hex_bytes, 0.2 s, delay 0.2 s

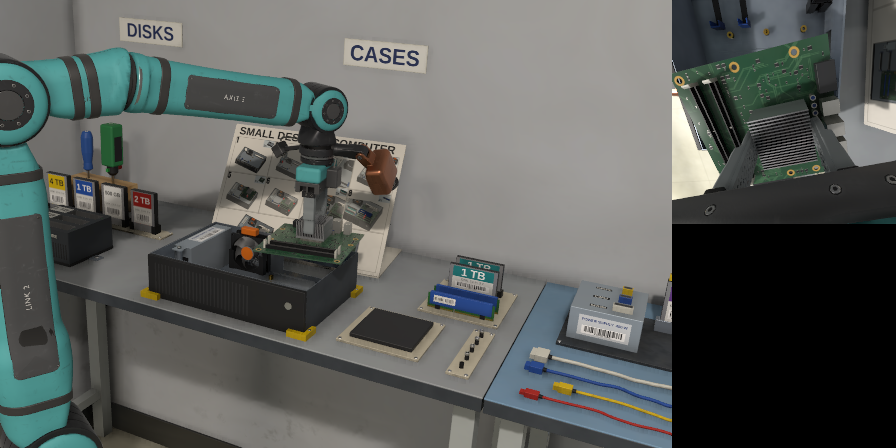R -18 467 1362, 0 100 -1, 29 1 96, 56. Base. Camera 1430, 2 32 95, 100 -5 0

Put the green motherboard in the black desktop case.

8187FF86E80080080095E800800800
